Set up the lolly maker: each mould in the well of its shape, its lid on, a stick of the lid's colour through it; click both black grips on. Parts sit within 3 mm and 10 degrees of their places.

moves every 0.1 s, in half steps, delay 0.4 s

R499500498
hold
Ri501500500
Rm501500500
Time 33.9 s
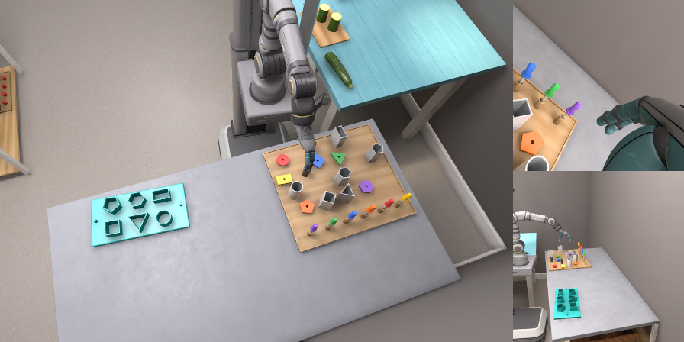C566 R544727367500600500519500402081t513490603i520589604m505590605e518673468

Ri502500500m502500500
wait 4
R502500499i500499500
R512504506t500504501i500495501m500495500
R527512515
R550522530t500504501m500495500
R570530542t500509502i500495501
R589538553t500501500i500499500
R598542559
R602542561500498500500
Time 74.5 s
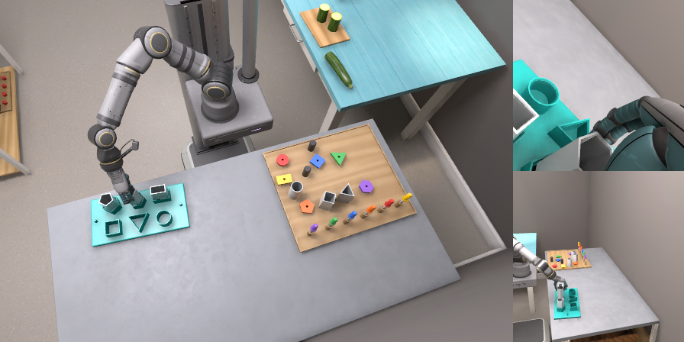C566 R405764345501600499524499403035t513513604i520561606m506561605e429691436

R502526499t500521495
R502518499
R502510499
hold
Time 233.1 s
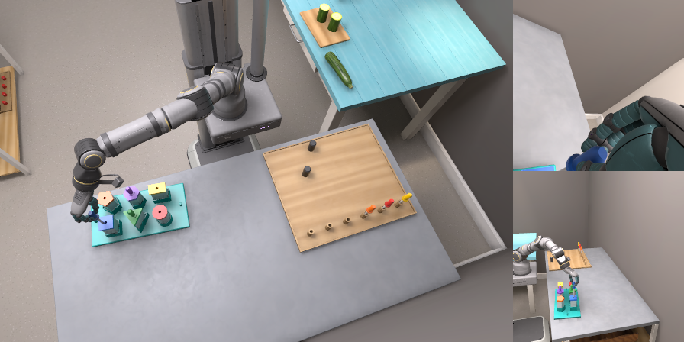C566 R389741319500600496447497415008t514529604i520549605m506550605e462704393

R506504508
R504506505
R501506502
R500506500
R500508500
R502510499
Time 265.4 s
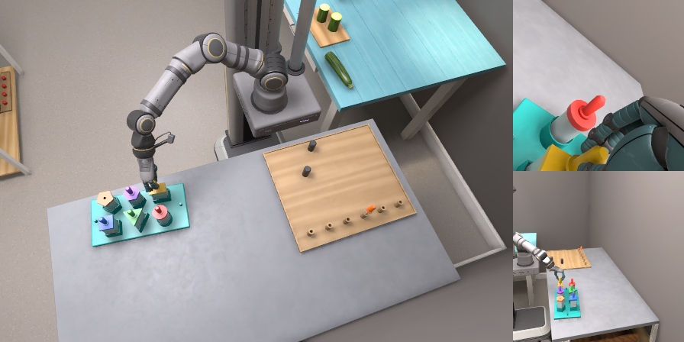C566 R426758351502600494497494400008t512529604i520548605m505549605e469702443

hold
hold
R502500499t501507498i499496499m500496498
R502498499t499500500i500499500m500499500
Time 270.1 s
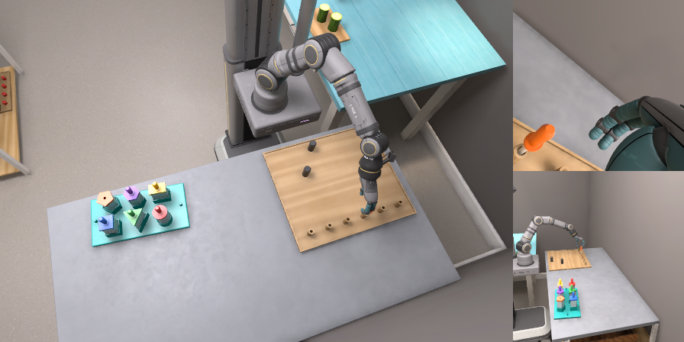C566 R601756339500600500507500400042t513512604i520567605m505567605e556690427

hold
hold
hold
hold
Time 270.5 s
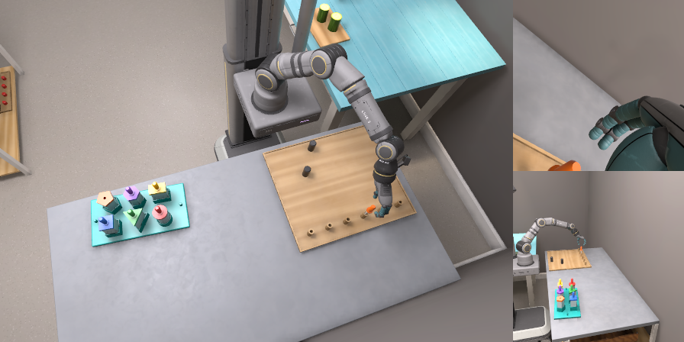C566 R608757338500600500507500400042t513512604i520567605m505567605e559692426

R496498501
R494498499
hold
hold
R497500500
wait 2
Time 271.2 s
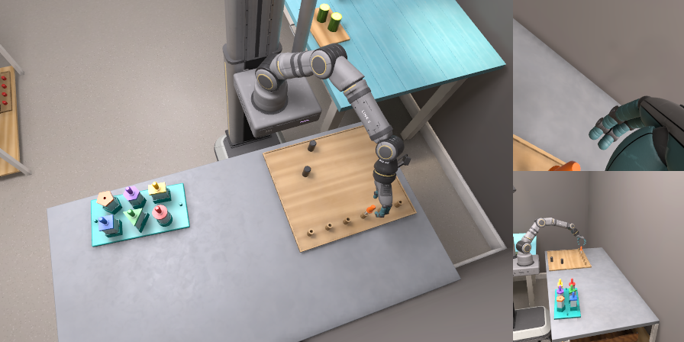C566 R608757338500600500507500400042t513512604i520567605m505567605e558692426

R498514501t500506500i500495500m501494500
R498530501t500512500i500489500m501489500
R500544500t500512500i500488500m500488500
R499546498t500510500i500488500m500488500
R499538498t500509500i500495500m500495500
R497528500t500502500i500494500m500494500
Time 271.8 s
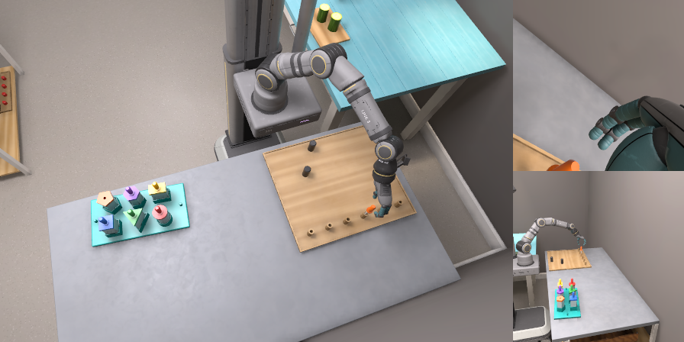C566 R607757338500600500507500400040t513513604i520566605m505566605e558692426

Rt500503500
Rt500503499i500497499m500497499
Rt501510497i499496498m500497498
Rt502515494i499494497m499495496
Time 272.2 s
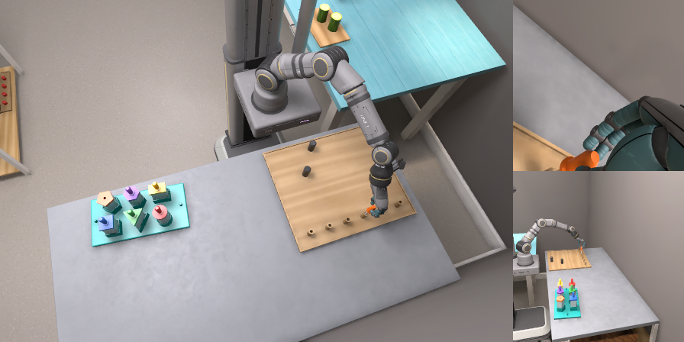C566 R607765338500600500507500400013t513526604i520552606m506552605e560694425

Rm499495497
R499498498i499492497m500493497
R499484498t501512496i498491497
R499466498m500494498
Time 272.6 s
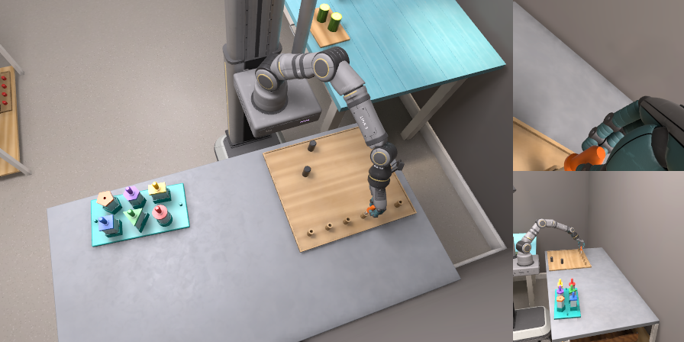C566 R607767338500600500507500400010t513528604i520550605m506549605e561694425

R496438501
R488420501
R462418504
R429430506
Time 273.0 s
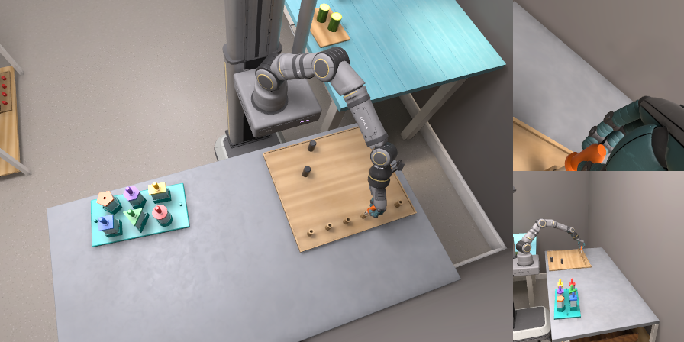C566 R607766338500600500507500400008t513529603i521550605m506549604e560694425

R398448508
R379462510
R372472510500502500500
R370478511
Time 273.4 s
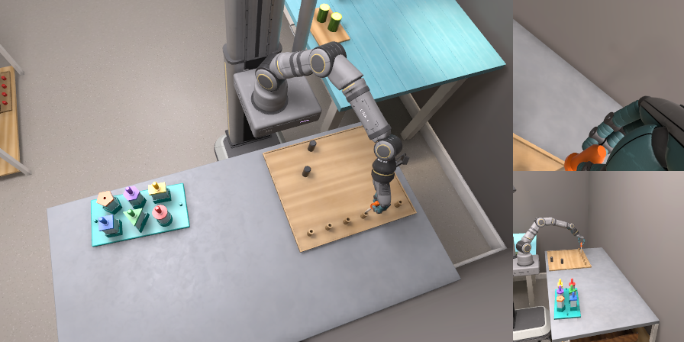C566 R604753338500600500507500400008t513529604i520550605m505548605e554688428

R370480511500504500500
R369482512
R367482511
R369482512500502500500
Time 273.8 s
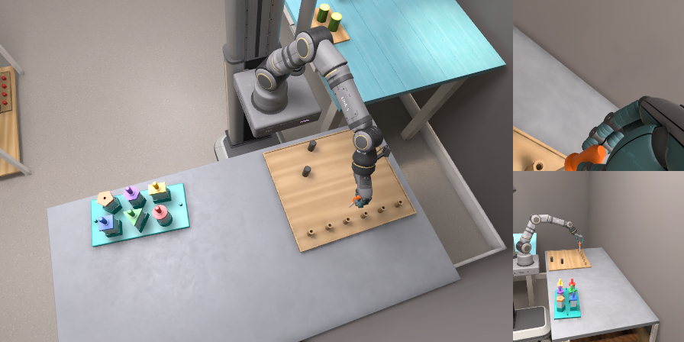C566 R583746340501600499507499400008t513529604i520550605m505548605e541679434

R370482511
R370482511500504500500
R369482510
R369482510
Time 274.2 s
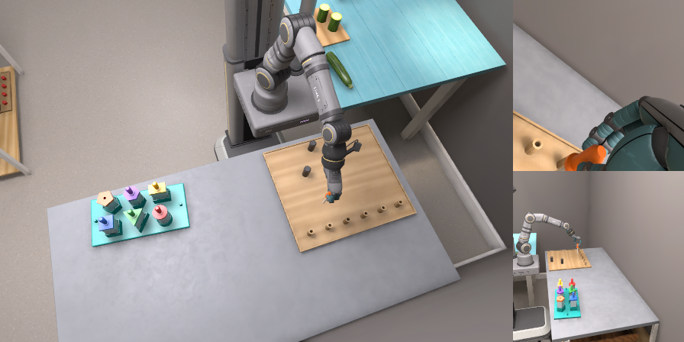C566 R560743342501600499505499400008t513529604i520550605m505548605e530675441

R369482510498502501500
R370480511498502501500
R370482511
R370482511500502500500
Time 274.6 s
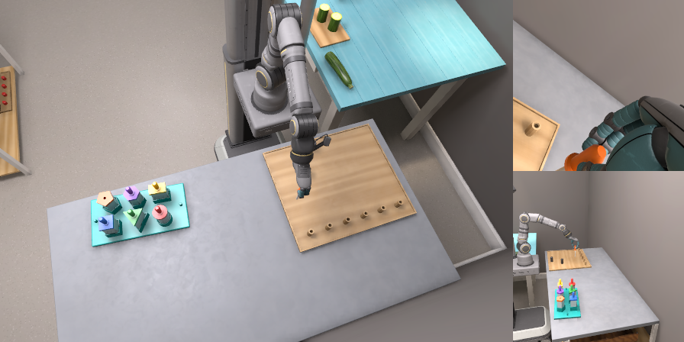C566 R540740344501600498504498400008t513529604i520550605m505548605e523674445

R369482510500504500500
R369482510
R370482511
R370482511498502501500
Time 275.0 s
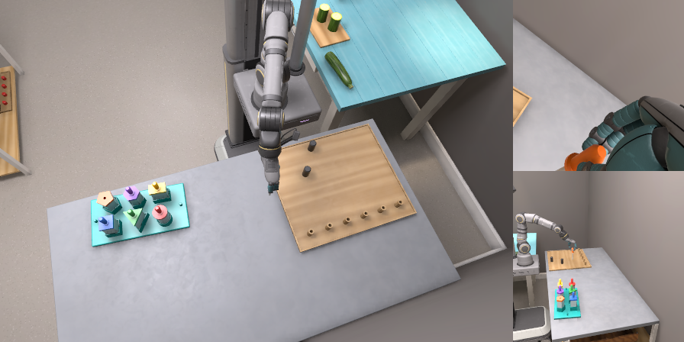C566 R517737346501600498502498400008t513529604i520550605m505548605e519673449

R370482511
R369482510498502501500
R369482510
R372482510498502501500e481528416
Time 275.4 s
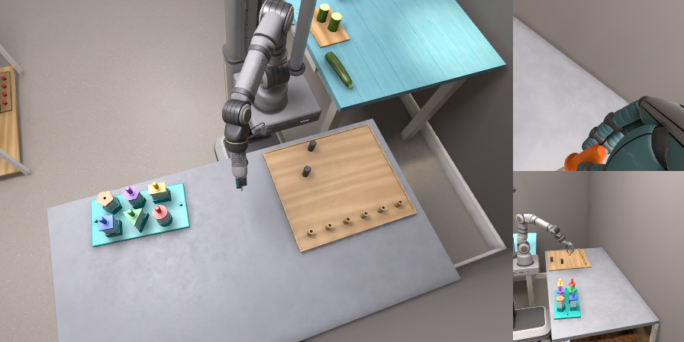C566 R494734347502600498501498400008t513529604i520550605m505548605e519674446

R374484510
R384484510500502500500
R408488508
R434492505
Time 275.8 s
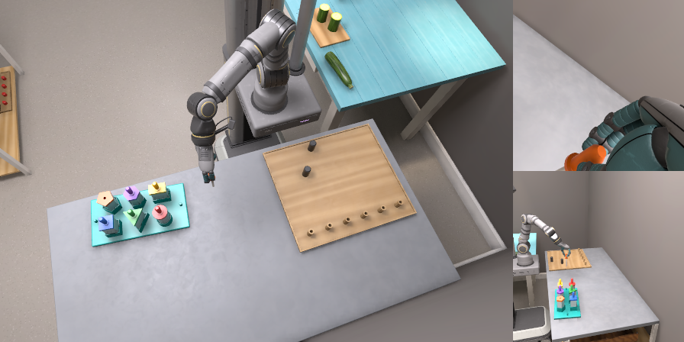C566 R468730350501600497500497400008t513529604i520550605m505548605e518677432

R466496501
hold
R497500500
R500500500
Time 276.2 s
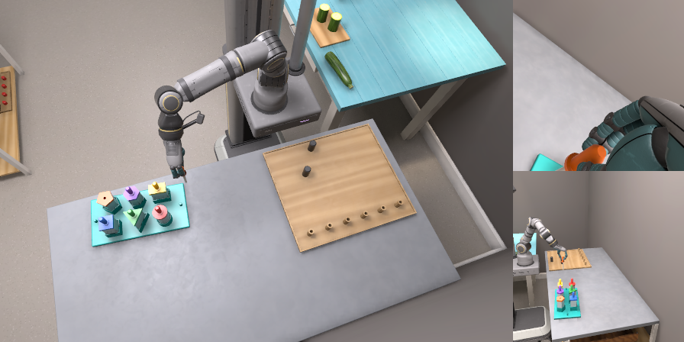C566 R449728351502600497499497400008t513529604i520550605m505548605e510683421

hold
hold
hold
hold
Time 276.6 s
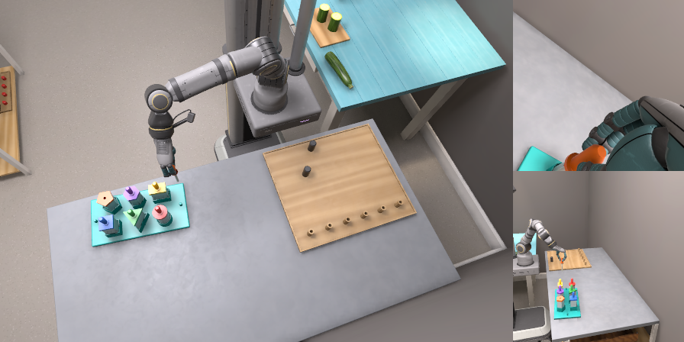C566 R446727351502600497499497400008t513529604i520550605m505548605e509684420

R504500499
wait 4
B499497500
B498488500
B496475500
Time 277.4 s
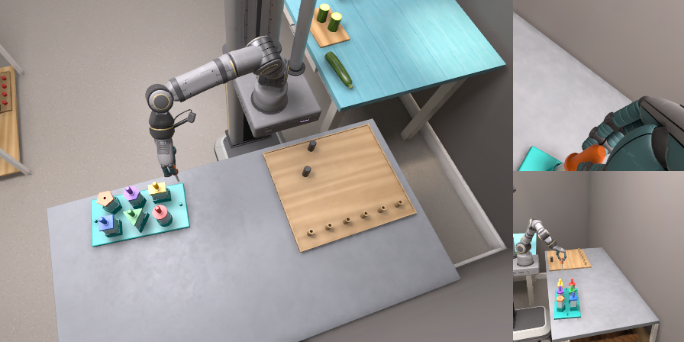C566 R446727351501600497498497400008t513529604i520550605m505548605e509684421

B494462500
B492452500
B490444500
B490440500
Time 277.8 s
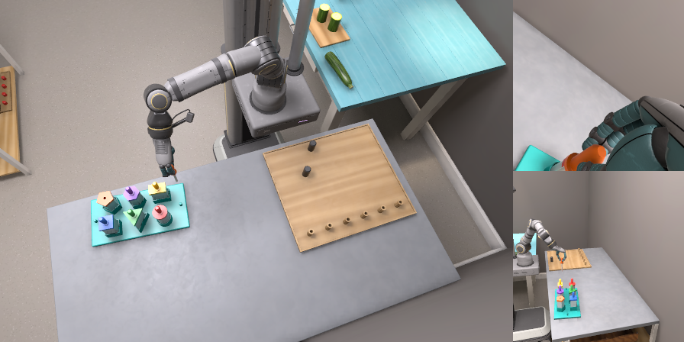C566 R444727351501600496498497400008t513529604i520550605m505548605e507684420

Rt500514495m500496498 B490438500
B490439500
B490443500
R500498500 B491451501
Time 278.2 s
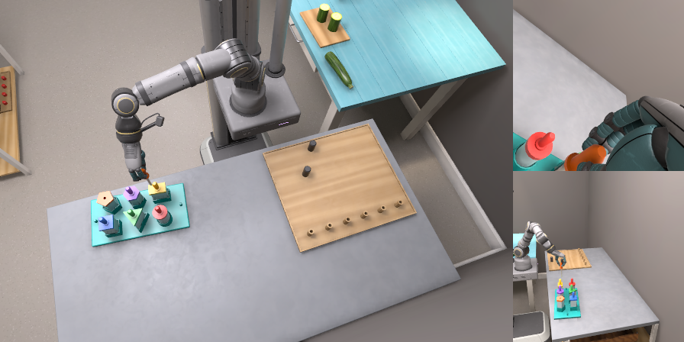C566 R422727347501600497498497400008t513529604i520550605m505548605e488684417

B493460501
B495472500
Rt502513496m499494498 B497485500
hold
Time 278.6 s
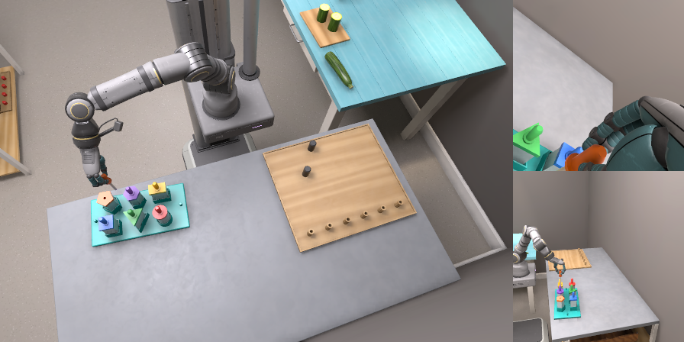C566 R395728342502600497498497400008t512529603i520550605m506549605e462684412

hold
hold
hold
hold
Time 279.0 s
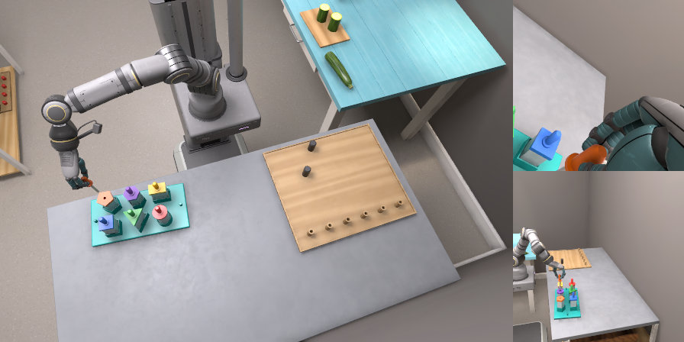C566 R385727341502600497499497400008t512529604i520550605m505549605e449684410

hold
R500512500
R497526500
R496550501
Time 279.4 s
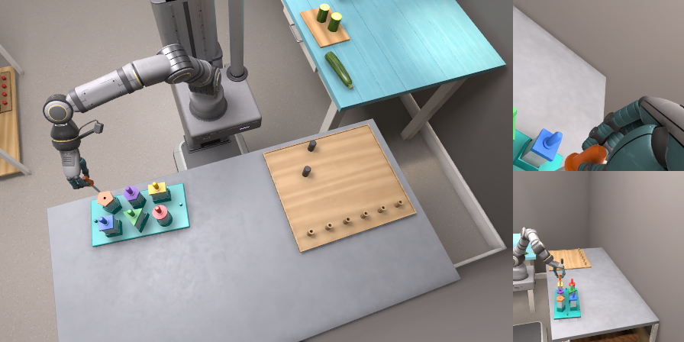C566 R386727341501600497499497400008t512529604i520550605m505548605e449684410

R496564501
R496562501
R498548501
R498528501t503513495i498491497
hold
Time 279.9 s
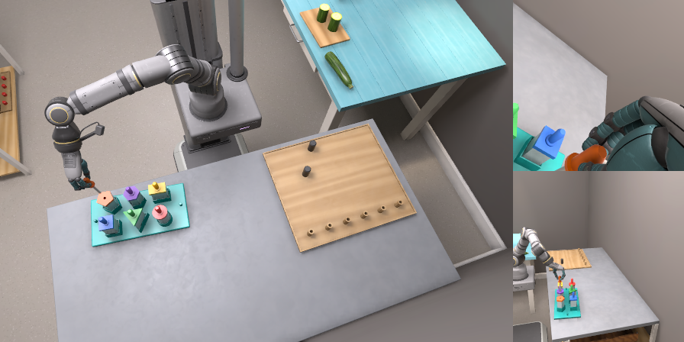C566 R385731341502600497499497400008t512529604i520550605m505548605e449684409

hold
hold
hold
R499502498
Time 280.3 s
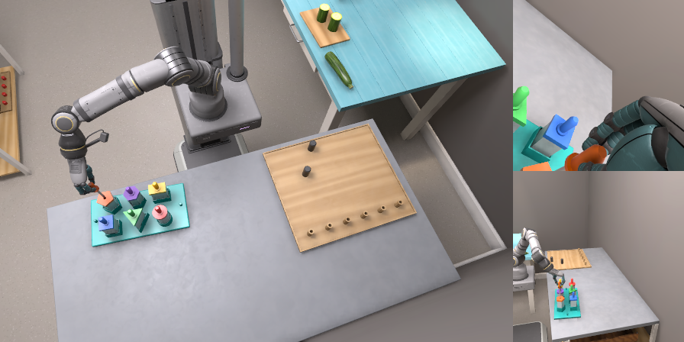C566 R385741341501600497499497400008t512529604i520550605m505548605e448685408

R498506497
R499508496
R500506497
R502506499
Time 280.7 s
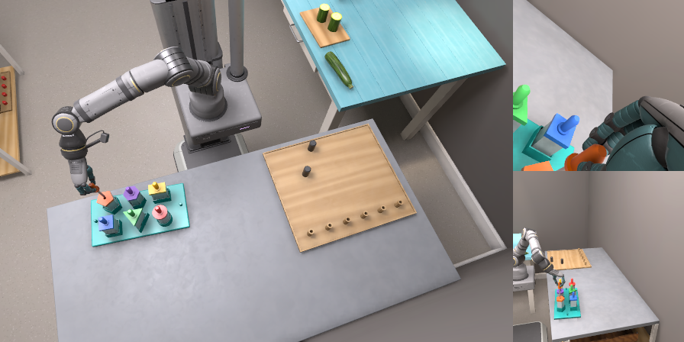C566 R385741341501600497499497400008t513529603i519550605m505548605e448685408

R500506500
R500508500
R500510500
R500508500
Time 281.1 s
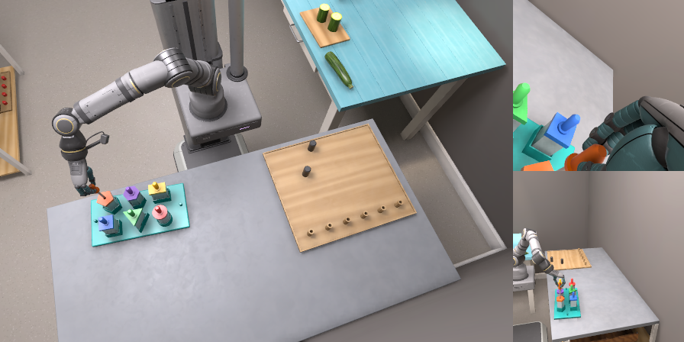C566 R384742341501600497499497400008t513529603i519550605m505548605e448685408

hold
hold
hold
R502512499498500501500
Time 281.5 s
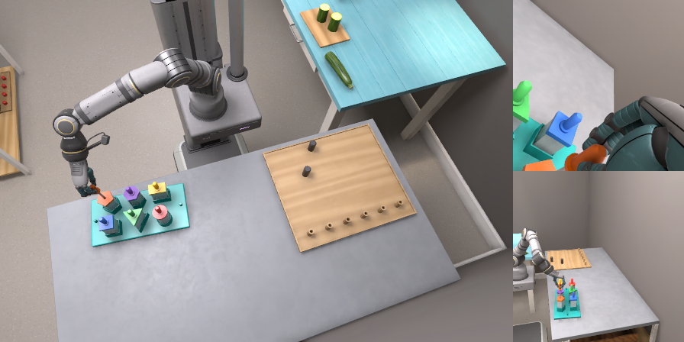C566 R384744341501600497499497400008t513529603i519550605m505548605e448685408

R501526502496500501500
R501544502
R501554502
R502558499t501513496
R502554499
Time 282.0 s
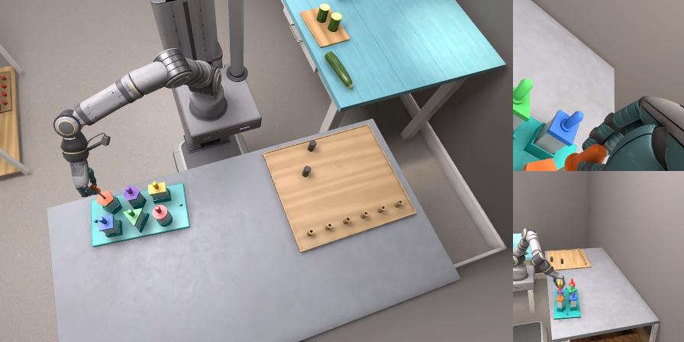C566 R384745341501600496499496400008t513529603i519550605m505548605e448685408

R500544500
R500532500
R500520500
R502512499
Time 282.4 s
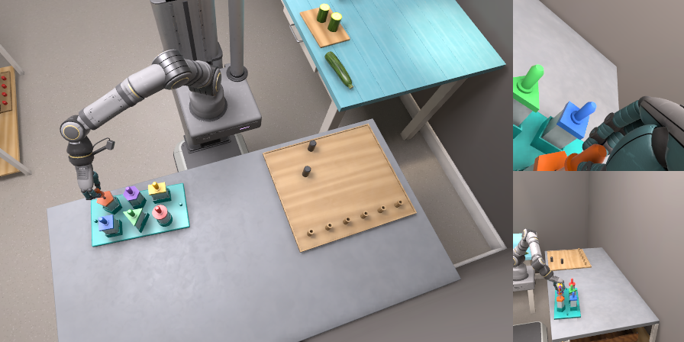C566 R384753341501600495499495400008t513529604i519550605m505548605e447686407

hold
hold
R499500498t501510497i499493498m500496499
R499498498t500503499i500498499m500499499
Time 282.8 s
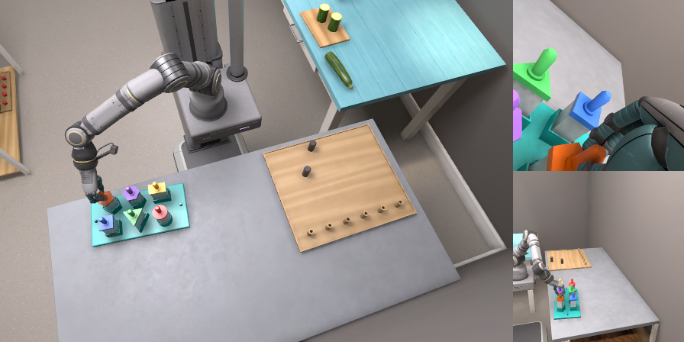C566 R384760341501600495499495400008t512529604i519550605m505548605e446688405

Rt500499500i500501500m500501500
Rt500499500i500501500m500501500
Rt500498500i500502500m500502500
R502496499t500498500i500502500m500502500
R502484499t500494500i500506500m500508500
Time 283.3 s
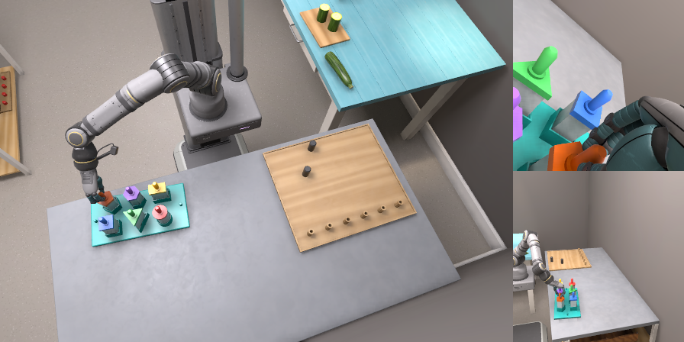C566 R384760341501600495499495400009t512528604i520551605m505549605e445688405

R503466500t500489500i500511500m500513500e511494504
R508444501t501485500i500515500m500516500
R520428503t501487500i500513500m500513500
R550432510
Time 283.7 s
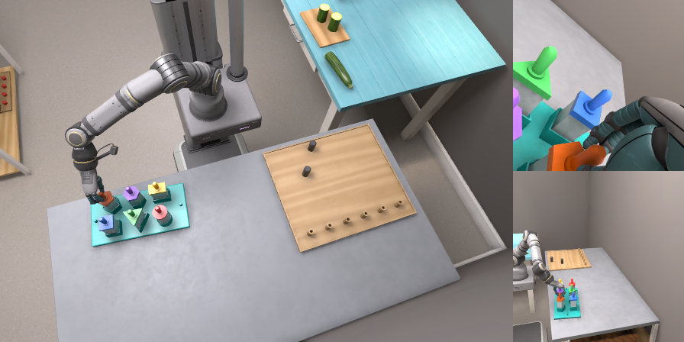C566 R384760341501600495499495400014t512525604i520553605m505551605e446688405

R581450516501498502500
R610474522501494502500
R622490525503492500500
R628504526502492499500
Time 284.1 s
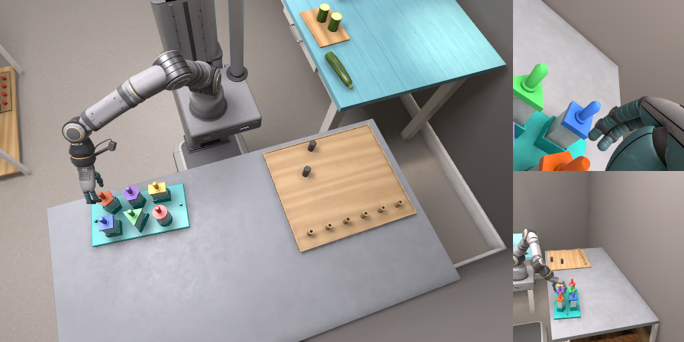C566 R386752341501600495499495400043t513512604i520567605m505567605e448686407

R631512526502492499500
R631518526502492499500
R629520524502490499500
R627522524502490499500
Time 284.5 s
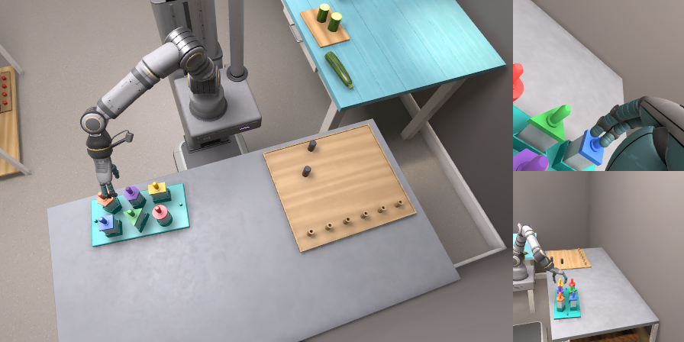C566 R405745345500600495501495400049t513508604i520571605m505570605e457676426

R627524524503490500500
R628524526503492500500
R628524526503492500500
R628522526502492499500
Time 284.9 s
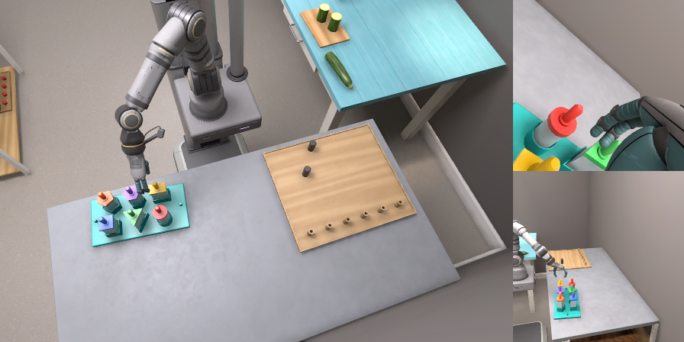C566 R428749350501600496506496400049t513508604i520571605m505570605e455673445

R627522524502492499500
R628524526502492499500
R628524526502492499500
R628524526502492499500
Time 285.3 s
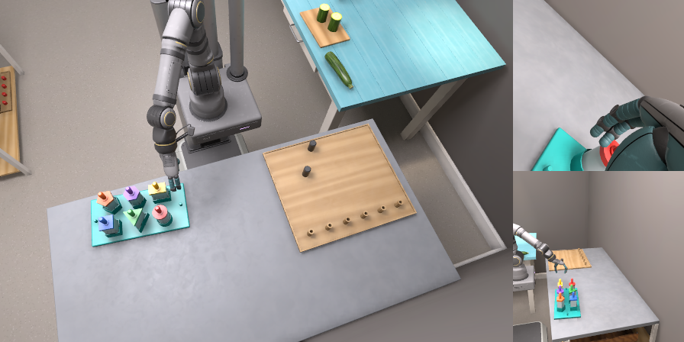C566 R448753354500600497511497401049t513508604i520571605m505570605e455674451

R629524524502492499500
R629524524502490499500
R629524524502490499500
R629524524502490499500
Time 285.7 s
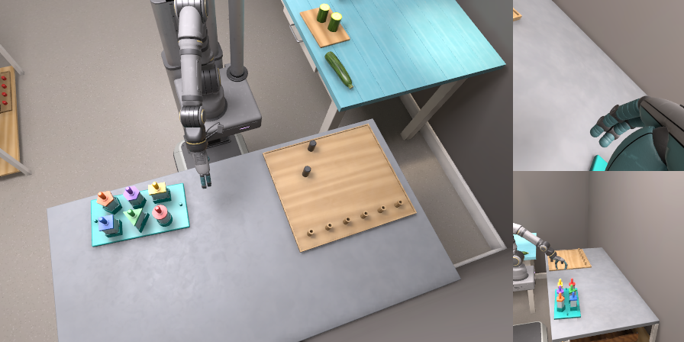C566 R470757359500600498516498401049t513508604i520571605m505570605e458674455

R629524524502492499500
R627524524502492499500
R622526525502492499500
R611522523502492499500e534502462
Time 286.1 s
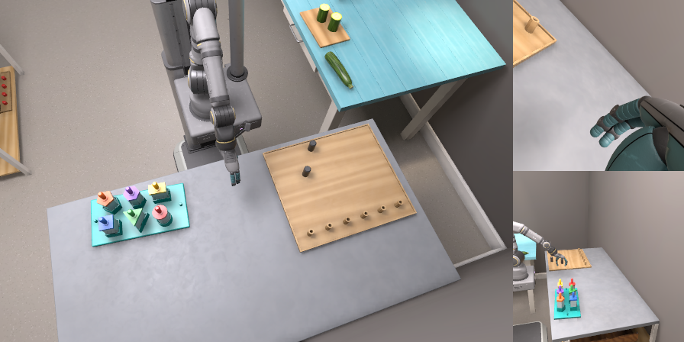C566 R495761364500600498522498402049t513508604i520571605m505570605e466674453

R601516521500492497500e542506476
R593514519500494497500e558512493
R599518520502494499500e574522504
R611524523502492499500e583530507
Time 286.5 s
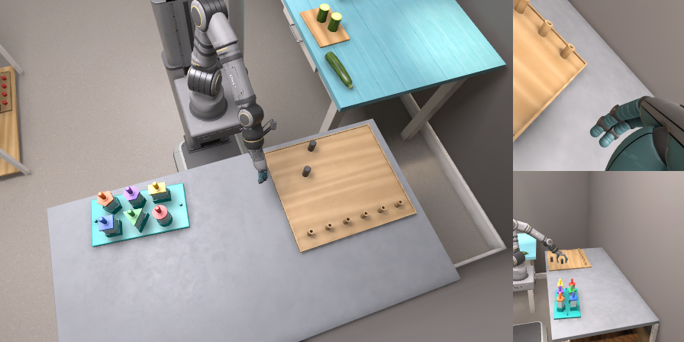C566 R517766369499600499526499403049t513508604i520571605m505570605e473674447

R619526524
R618526526502494499500
R597522521
R569516515
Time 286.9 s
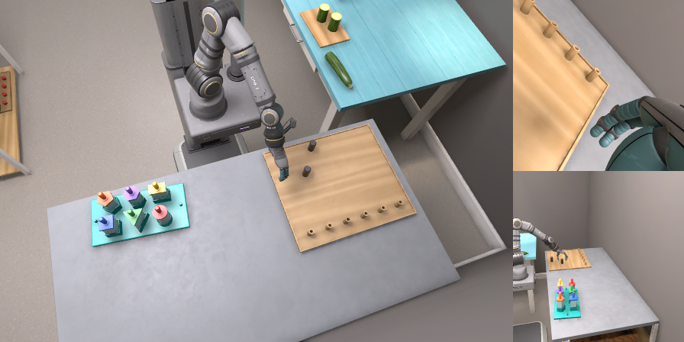C566 R534768372500600499529499404049t513508604i520571605m505570605e485677447

R539508508
hold
hold
hold
